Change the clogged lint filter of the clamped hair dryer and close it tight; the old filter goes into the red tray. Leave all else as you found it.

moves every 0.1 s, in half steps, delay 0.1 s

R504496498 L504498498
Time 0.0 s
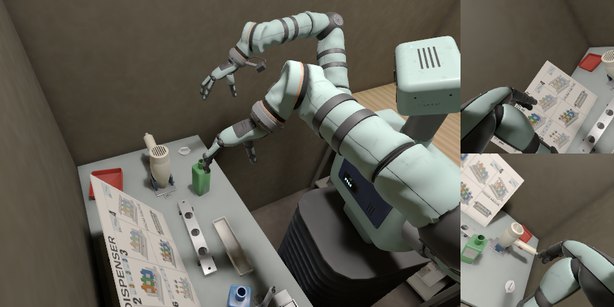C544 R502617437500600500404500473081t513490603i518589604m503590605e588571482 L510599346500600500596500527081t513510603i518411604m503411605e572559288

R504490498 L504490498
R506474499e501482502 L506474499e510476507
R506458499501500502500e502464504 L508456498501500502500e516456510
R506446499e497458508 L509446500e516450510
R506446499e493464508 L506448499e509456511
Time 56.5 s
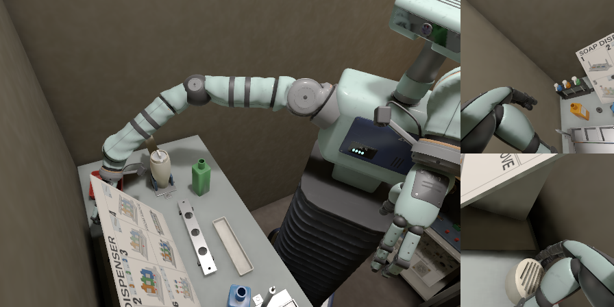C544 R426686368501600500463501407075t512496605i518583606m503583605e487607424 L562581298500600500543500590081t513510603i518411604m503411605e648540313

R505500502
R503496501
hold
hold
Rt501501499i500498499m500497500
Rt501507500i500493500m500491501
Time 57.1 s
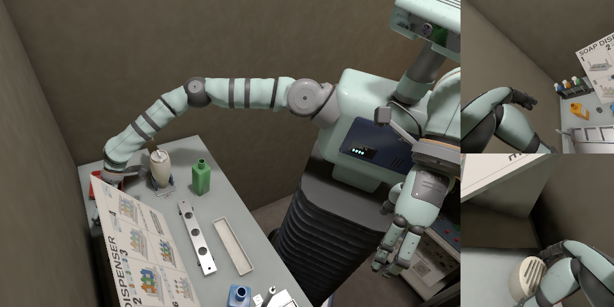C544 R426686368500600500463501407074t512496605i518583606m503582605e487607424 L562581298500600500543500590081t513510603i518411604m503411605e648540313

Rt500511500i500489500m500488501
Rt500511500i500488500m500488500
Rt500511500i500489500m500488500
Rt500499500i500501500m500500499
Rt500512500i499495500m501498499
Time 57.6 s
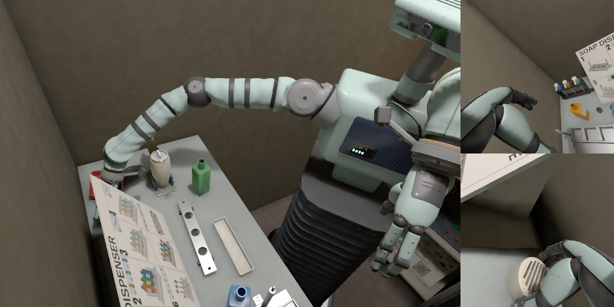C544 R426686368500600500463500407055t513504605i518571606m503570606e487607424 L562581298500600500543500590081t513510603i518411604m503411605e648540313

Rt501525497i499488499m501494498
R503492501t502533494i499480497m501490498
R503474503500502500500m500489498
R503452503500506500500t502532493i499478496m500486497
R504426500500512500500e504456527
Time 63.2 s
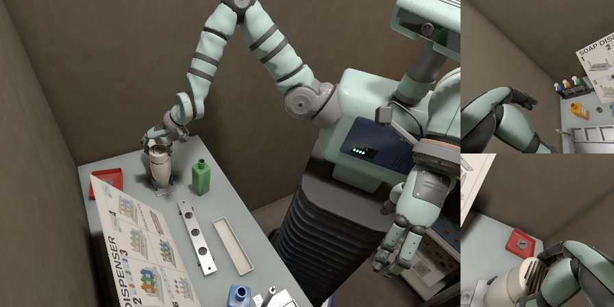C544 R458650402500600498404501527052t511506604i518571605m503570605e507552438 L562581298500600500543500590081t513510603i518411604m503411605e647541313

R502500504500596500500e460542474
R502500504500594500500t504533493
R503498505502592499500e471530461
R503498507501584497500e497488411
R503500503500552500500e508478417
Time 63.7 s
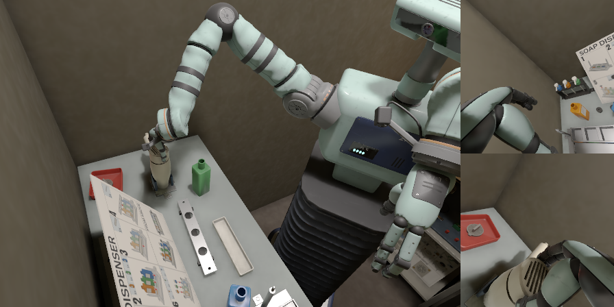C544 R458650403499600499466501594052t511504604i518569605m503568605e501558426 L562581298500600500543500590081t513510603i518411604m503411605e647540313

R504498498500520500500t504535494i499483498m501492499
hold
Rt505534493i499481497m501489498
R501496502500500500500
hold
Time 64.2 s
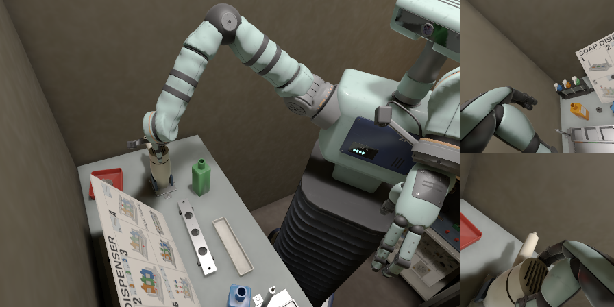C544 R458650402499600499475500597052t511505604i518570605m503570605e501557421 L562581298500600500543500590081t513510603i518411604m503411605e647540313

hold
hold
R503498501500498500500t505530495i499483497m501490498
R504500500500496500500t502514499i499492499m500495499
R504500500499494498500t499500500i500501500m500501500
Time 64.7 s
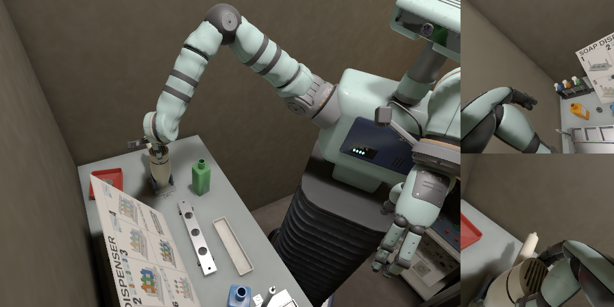C544 R458650402499600500474500596052t512505604i518570605m503570605e501557421 L562581298500600500543500590081t513510603i518411604m503411605e647540313

R503498501501492497500t499499500
R503498501502484499500t499498500i500501500m500502500
R504498500500470500500t499498500i500502500m500502500
R504496500500440500500t500497500i500504500m500504500
R503494501500412500500t500494500i500508500m500507500
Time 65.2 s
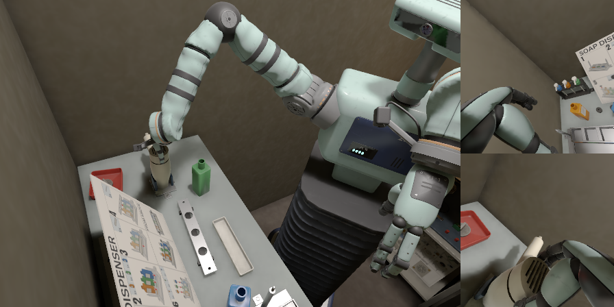C544 R458651402500600500448500586060t511502604i518574605m503573605e502556426 L562581298500600500543500590081t513510603i518411604m503411605e648540313

R505494502500398500500t501497500i500505500m501505500
R505496502500396500500t501500500i500502500
R503496501500396500500
R503496501501396502500
R503496501501396502500
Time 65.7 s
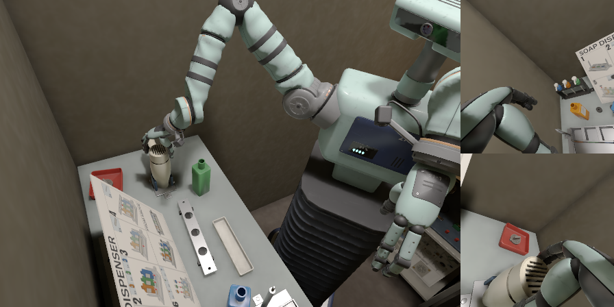C544 R458651402500600500400500494066t512500604i518578605m504578605e510549438 L562581298500600500543500590081t513510603i518411604m503411605e648540313

R501496502500394500500
R500494504499396498500
R502494504500396500500
R502496504498396501500
R500496504500396500500
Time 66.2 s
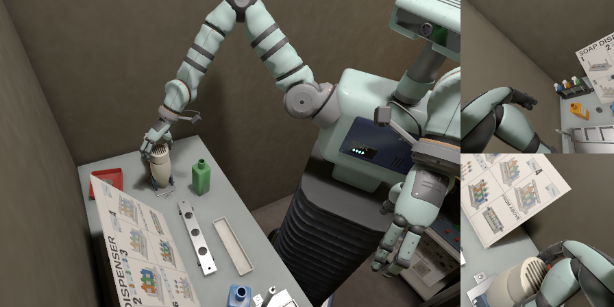C544 R459651402500600500451500413066t512500604i518578605m504578605e512554450 L562581298500600500543500590081t513510603i518411604m503411605e648540313

R499496503500396500500
R498496501500396500500
R498494501500396500500
R498494501500396500500
R501496502500396500500
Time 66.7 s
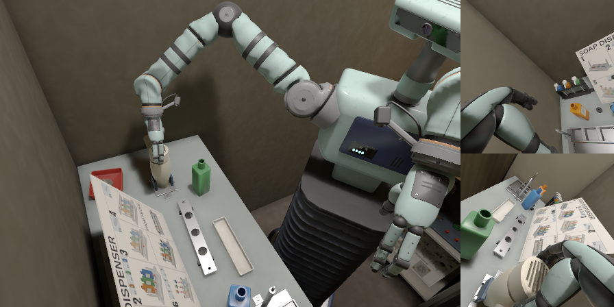C544 R458650402499600500547500412066t512500604i518578605m504578605e502566448 L562581298500600500543500590081t513510603i518411604m503411605e648541313

R501496502502404499500
R498494501502442499500
R500494500500480500500
hold
R503496501
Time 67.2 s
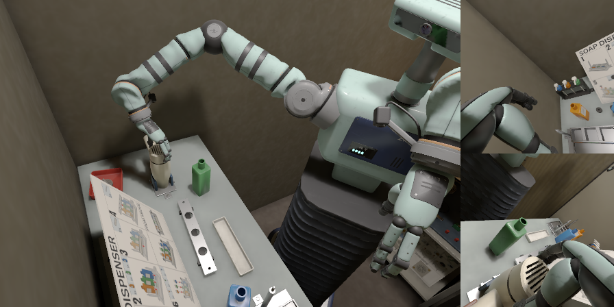C544 R458650402500600500575500434066t512500604i518578605m504578605e497574445 L562581298500600500543500590081t513510603i518411604m503411605e648540313

Rt501504500i500497500m500497500
R500496500500504500500t501510500i500491500m500492500
R502496499500508500500t500503500i500499500m500499500
R503496501500508500500t500510500i499494500m500497500
R503496501500510500500t501520498i499488499m500495499
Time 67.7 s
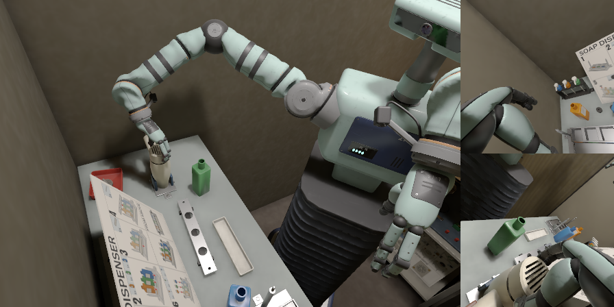C544 R458650402500600500573500431057t512505604i518575605m504575605e497573445 L562581298500600500543500590081t513510603i518411604m503411605e648540313

R503496501500522500500t502531495i499480498m500490498
R503496501500536500500t503531494i499479498m500490498
R504496500500564500500t503533493i499477497m500488498
R504496500499590503500
R503496501499600503500e542452525
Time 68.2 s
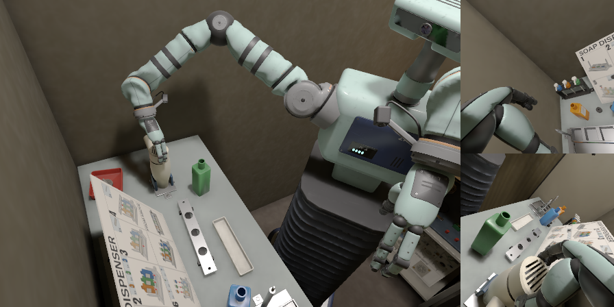C544 R458650402500600500532501405052t512508605i518572605m504572605e503565448 L562581298500600500543500590081t513510603i518411604m503411605e648540313

R503496501498602501500
R503496501498604501500
R503496501500604500500
R502496499500602500500t502531493i499480497m500490499
R502496499498602501500t502530494m500491499
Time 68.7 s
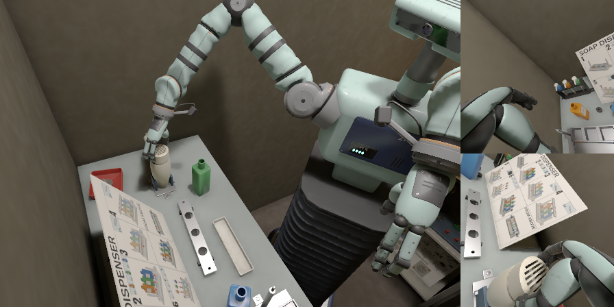C544 R458650402500600501439501421052t512507605i518572605m503572605e512553449 L562581298500600500543500590081t513510603i518411604m503411605e648541313

R502494499498602501500t502529494i499481498
R500494500501602502500i499482498
R500494500501602502500t502528495m500492499
R501496502501602502500i499483498e478506466
R501496502501602502500
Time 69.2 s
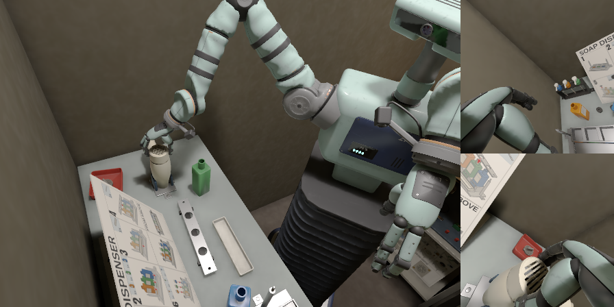C544 R458650402500600500401500517052t512507605i518572605m503571605e511548437 L562581298500600500543500590081t513510603i518411604m503411605e648541313

R501494502500602500500
R501494502500602500500
R501494502500602500500e465536461
R501494502501602502500
R501494502501596502500e483518435
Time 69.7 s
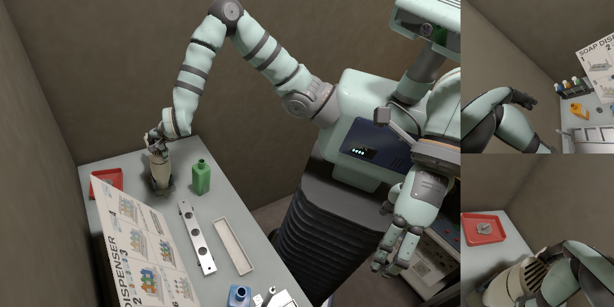C544 R458651402500600500450500587052t512507605i518572605m503571605e502557427 L562581298500600500543500590081t513510603i518411604m503411605e648540313

R503494501498560501500
R503494501498520501500
hold
hold
R501494502500498500500t501522497i500487499m501494499
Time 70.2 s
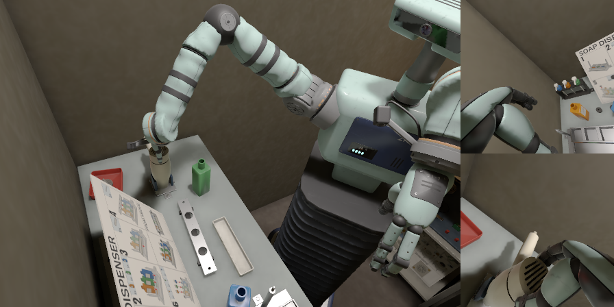C544 R458651402500600500474500597052t512507604i518572605m503571605e501557421 L562581298500600500543500590081t513510603i518411604m503411605e648540313

R501494502500496500500t500508500i500495500m500498500
R503494501501494502500t500499500i500501500m500501500
R503494503501492502500t500499500i500501500m500501500
R503494503500484500500t500498500i500502500m500502500
R503496501500472500500i500502500m500503500
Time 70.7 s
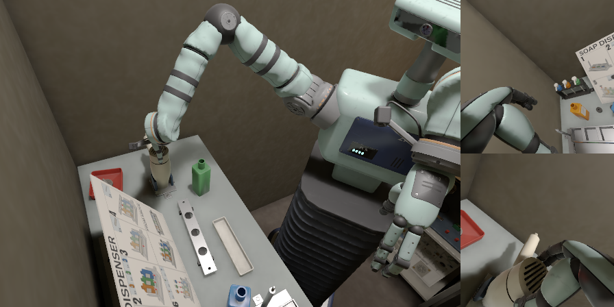C544 R458650402500600500467500594057t513504605i518574605m503573605e501557423 L562581298500600500543500590081t513510603i518411604m503411605e648540313

R502496504500442500500t500494500i500506500m500506500
R502496504500410500500
R503496501500396500500t500496500i500502500m500503500
R504496500500396500500t500500499
R504496500500396500500t500502500i500499500
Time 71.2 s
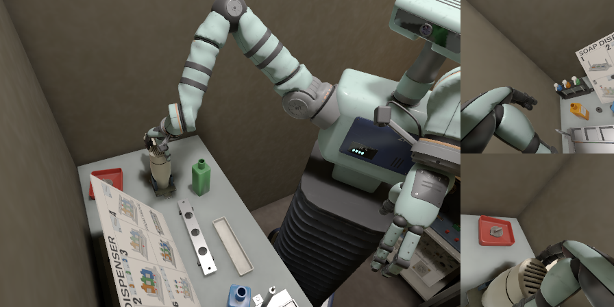C544 R458650402500600500406500533067t513499604i518578605m503578605e507552435 L562581298500600500543500590081t513510603i518411604m503411605e648540313

R504496500500396500500
R503496501498396501500
R502496504498396501500
R502496504500396500500
R502496504500396500500
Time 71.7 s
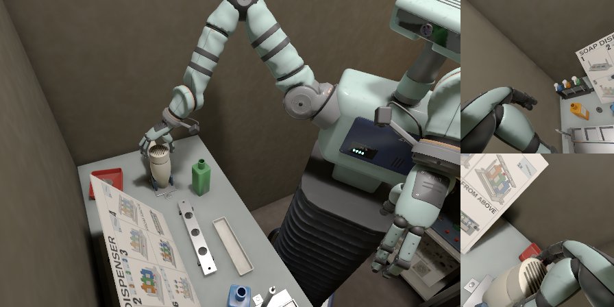C544 R458650402500600500421500439066t512500604i518578605m503578605e513550445 L562581298500600500543500590081t513510603i518411604m503411605e648541313

R502496504500396500500
R502496504500396500500
R499496503499396498500
R498494501499396498500
R501496502500396500500
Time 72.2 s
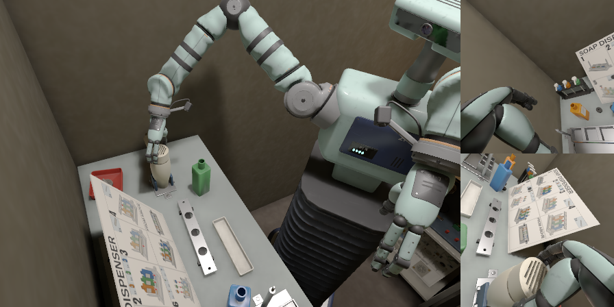C544 R458650402500600500509500400066t512500604i518578605m503578606e507560450 L562581298500600500543500590081t513510603i518411604m503411605e648541313

R501496502500396500500
R501494502500396500500
R501494502502404499500
R500496500502440499500
R500496500
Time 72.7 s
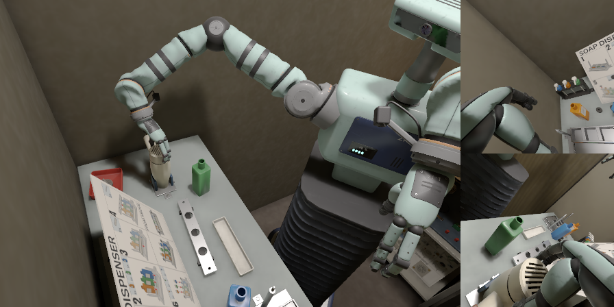C544 R458650402500600500575500434066t512500604i518578605m503578606e497573445 L562581298500600500543500590081t513510603i518411604m503411605e648541313

hold
hold
R503496501500504500500t500503500i500497500m500498500
R503496501500508500500t500508500i500492500m500492500
R503496501500510500500t500503500i500499500m500498500
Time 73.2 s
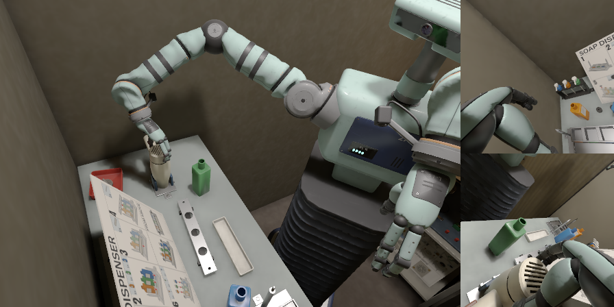C544 R458650402500600500573500431057t513504605i518574605m503574606e497573444 L562581298500600500543500590081t513510603i518411604m503411605e648541313

R503496501500510500500t500509500i500495500m500497499
R503496501498520501500t501519499i500488500m500495499
R503496501498536501500t502530495i499480498m500490498
R503498501500564500500t502530495i499480498
R504496500500590500500t503532493i499478497m501488499e535454524
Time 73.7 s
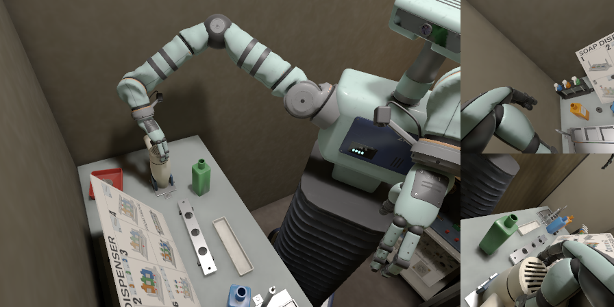C544 R458650402500600500549500413052t512508605i518573605m503573605e500568446 L562581298500600500543500590081t513510603i518411604m503411605e648541313

R503496501500600500500i499477497m501488499
R503498501498602501500
R503498501499604503500
R503498501500604500500
R502498499500602500500
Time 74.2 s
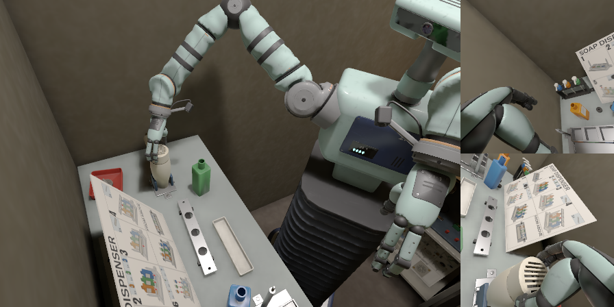C544 R458650402500600500447500415052t513508605i519572606m503572605e511555450 L562581298500600500543500590081t513510603i518411604m503411605e648540313

R500498500500602500500
R501498502498602501500t503531493i498479497m500490498
R500498500499602503500
R500498500501602502500e487490449
R501498502502602499500t502530494i498481497m501491499
